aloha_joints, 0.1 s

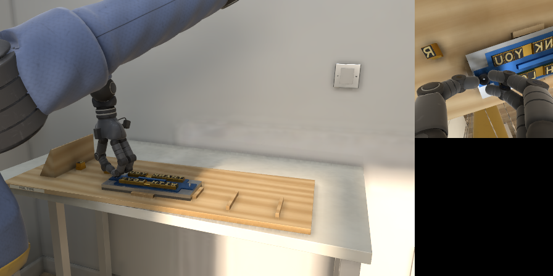R joints 114 16 -115 121 -70 12 -68, 598 -3 49, 2 -11 -99, -19 -98 10, 13, tips 0 -20 159, 15 17 160, -15 14 160. Torso joints 628. Base. Camera -232 -723 447, 87 42 -26, 44 -90 1
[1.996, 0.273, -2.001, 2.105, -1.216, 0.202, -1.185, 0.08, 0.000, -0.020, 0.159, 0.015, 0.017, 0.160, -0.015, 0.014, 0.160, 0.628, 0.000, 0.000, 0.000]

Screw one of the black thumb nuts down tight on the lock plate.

[1.972, 0.282, -1.975, 2.100, -1.248, 0.189, -0.780, 0.00, 0.000, -0.017, 0.158, 0.015, 0.011, 0.157, -0.015, 0.011, 0.159, 0.629, 0.000, 0.000, 0.000]
